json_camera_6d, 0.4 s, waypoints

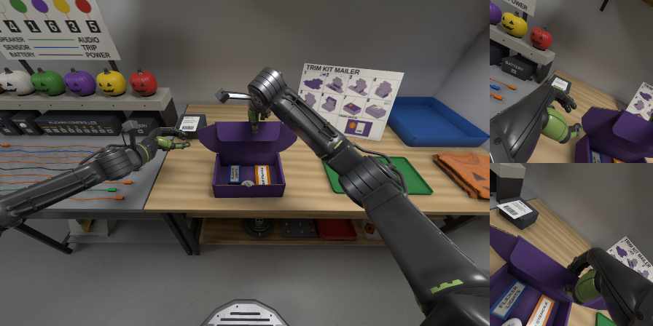R 32 -120 628, 1 64 77, -3 -77 64, 8, tips 15 32 123, 23 55 124, 6 55 124, -10 41 61, -21 40 55. L -203 -76 625, 78 0 62, 46 67 -59, 29, tips 15 -25 124, 23 -69 125, 6 -69 125, -10 -40 66, -21 -39 59. Base. Head 0 46. Camera 574, 0 -69 -72
{"right": {"position": [0.032, -0.120, 0.628], "rotation": [-1.000, 0.027, -0.009, -0.027, -0.766, 0.642], "gripper": 0.008, "thumb": [0.015, 0.032, 0.123], "index": [0.023, 0.055, 0.124], "middle": [0.006, 0.055, 0.124], "ring": [-0.010, 0.041, 0.061], "little": [-0.021, 0.040, 0.055]}, "left": {"position": [-0.203, -0.076, 0.625], "rotation": [0.417, -0.744, -0.522, 0.460, 0.668, -0.585], "gripper": 0.029, "thumb": [0.015, -0.025, 0.124], "index": [0.023, -0.069, 0.125], "middle": [0.006, -0.069, 0.125], "ring": [-0.010, -0.040, 0.066], "little": [-0.021, -0.039, 0.059]}, "base": [0.000, 0.000, 0.000], "head": [0.006, 0.804]}

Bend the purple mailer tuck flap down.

{"right": {"position": [0.032, -0.119, 0.628], "rotation": [-1.000, 0.027, -0.011, -0.028, -0.766, 0.642], "gripper": 0.000, "thumb": [0.016, 0.050, 0.117], "index": [0.021, 0.045, 0.121], "middle": [0.006, 0.046, 0.121], "ring": [-0.010, 0.042, 0.059], "little": [-0.021, 0.040, 0.054]}, "left": {"position": [-0.211, -0.085, 0.636], "rotation": [0.392, -0.769, -0.505, 0.443, 0.639, -0.629], "gripper": 0.030, "thumb": [0.015, -0.025, 0.124], "index": [0.023, -0.069, 0.125], "middle": [0.006, -0.069, 0.125], "ring": [-0.010, -0.040, 0.066], "little": [-0.021, -0.039, 0.060]}, "base": [0.000, 0.000, 0.000], "head": [0.005, 0.804]}
